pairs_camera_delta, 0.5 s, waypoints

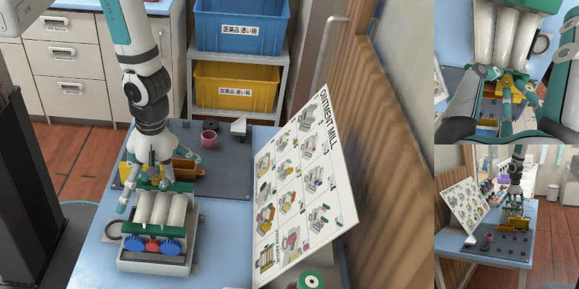R -138 75 898, -3 75 66, -67 -51 54, 31, tips 0 -23 147, 113 -37 129, 14 19 147, -13 19 147, -109 -35 133. Base. Camera 776, 4 -75 -66

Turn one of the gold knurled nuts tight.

position x=+0 y=+0 z=+0 rotation rx=-0.3 ry=+7.7 rz=+6.9 grip=-24 thumb thumb_x=+0 thumb_y=+7 thumb_z=-1 index index_x=+0 index_y=+0 index_z=+0 middle middle_x=-6 middle_y=-7 middle_z=+0 ring ring_x=+4 ring_y=-6 ring_z=+0 little little_x=-4 little_y=-1 little_z=-4
